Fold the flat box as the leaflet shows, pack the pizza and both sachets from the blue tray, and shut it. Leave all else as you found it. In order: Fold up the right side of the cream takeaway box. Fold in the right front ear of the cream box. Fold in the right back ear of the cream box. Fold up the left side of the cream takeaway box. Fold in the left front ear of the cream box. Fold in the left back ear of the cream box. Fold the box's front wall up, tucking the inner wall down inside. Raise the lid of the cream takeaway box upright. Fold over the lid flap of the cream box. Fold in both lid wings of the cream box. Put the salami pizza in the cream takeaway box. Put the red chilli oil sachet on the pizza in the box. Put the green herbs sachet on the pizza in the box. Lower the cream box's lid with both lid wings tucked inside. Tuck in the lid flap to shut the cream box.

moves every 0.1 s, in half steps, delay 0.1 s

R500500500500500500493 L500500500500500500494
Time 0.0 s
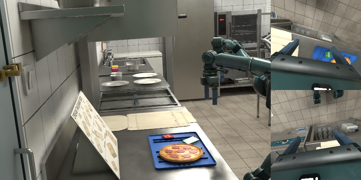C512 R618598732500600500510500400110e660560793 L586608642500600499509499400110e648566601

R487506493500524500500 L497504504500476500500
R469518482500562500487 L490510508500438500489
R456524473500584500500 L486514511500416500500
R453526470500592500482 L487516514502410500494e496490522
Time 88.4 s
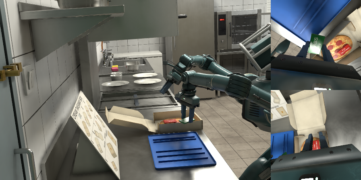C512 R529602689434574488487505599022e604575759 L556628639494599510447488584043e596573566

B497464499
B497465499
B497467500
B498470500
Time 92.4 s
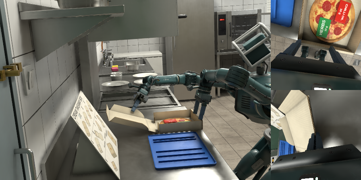C512 R490624696452567443467546582003e580599764 L573632662474596497493501600096e602569590

R560442506525472517500e523452537
R568452505529478518500
R574460506531482516500
R576472507534486515500
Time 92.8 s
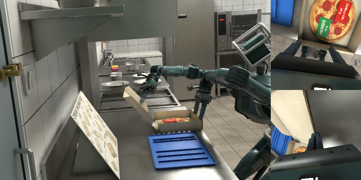C512 R504613697451571450449523583003e587589773 L573632662474596497493501600096e602569590

R576484507531490516500
R566494505521494527508
R556500503512496535500
R551506502505498540500
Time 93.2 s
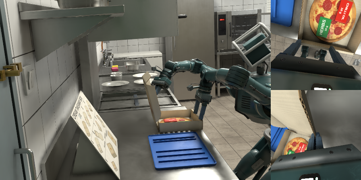C512 R517611698440569459444501583004e592584780 L573632662474596497493501600096e602569590

R543508500498498542500
R536512501494496544500
R529514499494496544500
R523518498493496546500
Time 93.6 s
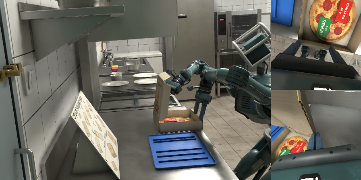C512 R526613699422544457446485583003e599588790 L573632662474596497492501600096e602569590

R519516498494496544500e506562524 L499506496504502501497
R513508496497498526500e502536511 L498488477518506510500
R505500497500498510500e500512500 L497468453535510519500
L485460432538512515497
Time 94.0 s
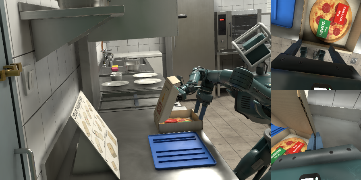C512 R530616698414522454449476583003e601600795 L573629657467594511497487599093e609573577

L469464421533510508500
L460470415530510504497
R498500500500502502500 L460470413526510501500
R500500500499502504500 L457466418526508501497
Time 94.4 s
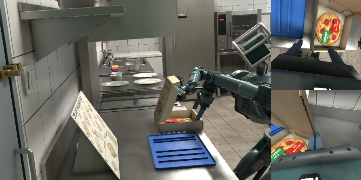C512 R529616699414522454450475583003e601600795 L565621639466587536506464593087e626588558

L449462427523502496500
L439456449507486483497e479480516
L428448472492472470500e435442551
L421444487483464464497e416426577
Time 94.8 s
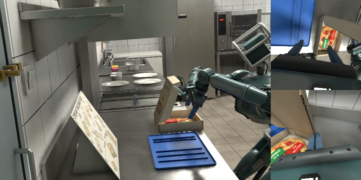C512 R530616698414521454450475583003e600600795 L552611627472588540493457590081e623586560

L421444489483462462500
L431448491484466466497
L440454494485472473500
R500498500 L446460504486476477497
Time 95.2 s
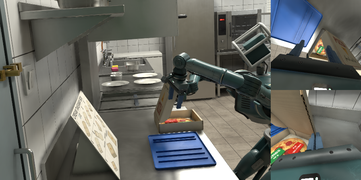C512 R529616699414521454450475583003e600600795 L538601625487596526464471589075e610576575

L455470530489480482500
L466480548494486489497
L480488539495494495500
L491496517496498497497
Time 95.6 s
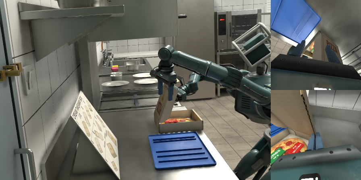C512 R529616699414521454450475583003e600600795 L529595632496598518450482585069e597571599

hold
L500500502500500502497
hold
L500498500500500500497
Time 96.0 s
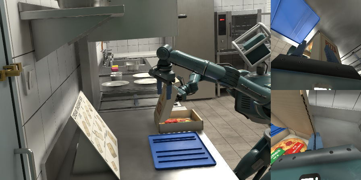C512 R529616699414521454450475583003e600600795 L528595633496598518450483585063e596571601

hold
L500502500500500500497
hold
L500500500500500500497
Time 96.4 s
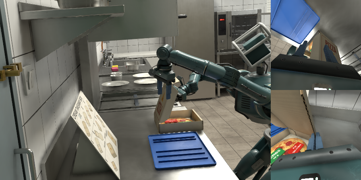C512 R529616699414521454450475583003e600600795 L528595633496598518450483585057e596571601

hold
L500500500500500500497
hold
L500500500500500500497
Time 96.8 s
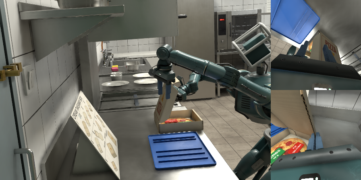C512 R529616699414521454450475583003e600600795 L528595633496598518450483585051e596571601

hold
R500498500500500502490 L502500502500500500497
L509504528500502500500
R500500500500500500515 L519508559500506500500
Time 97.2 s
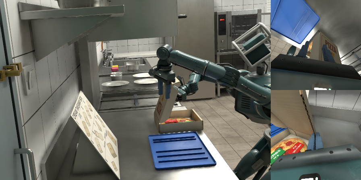C512 R530616698414520453449476583002e601600795 L529595635496598518450483585045e596570601

L530512557
R500502502504502501500 L534514533
R515496505 L524508511502500498500
R533492517 L509502504
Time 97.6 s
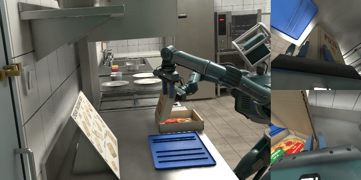C512 R531616699414521454450475583018e601600796 L535598643497598518452483586045e598570597

R542490524
R541488522e532490525
R526482521491498482500
R510474520481494462500
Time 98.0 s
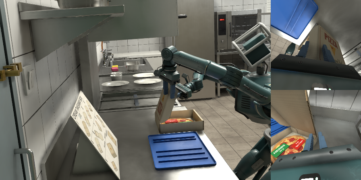C512 R538614703414522454449477583018e606599800 L535598644497598518452482586045e598570597

R500466518477492453500
R497466514475492448500
R494470509473492448500
R488476500470492443500e489494492
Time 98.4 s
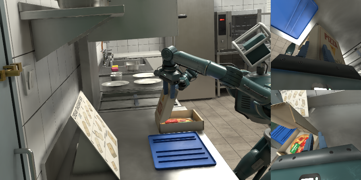C512 R538606707429542444443512581018e614593804 L535598644497598518452482586045e598570597

R484486487469490439500e469506482
R489494473476492455500 L498500510504492501500
R498498467 L496500522508478502500
R505500466 L497498528510472500500
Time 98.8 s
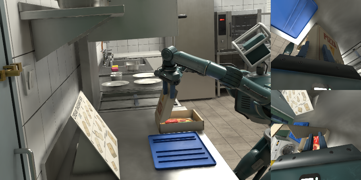C512 R536603704450552431448546572018e609593800 L535598645496598520448481583045e598570597

R505500464500500500500 L498498532512472500500
R517510475500500498500 L511508527513482509500
R537526489499500496500 L536520515512496521500
R547536497499498494500 L549530508513504527500e550510410
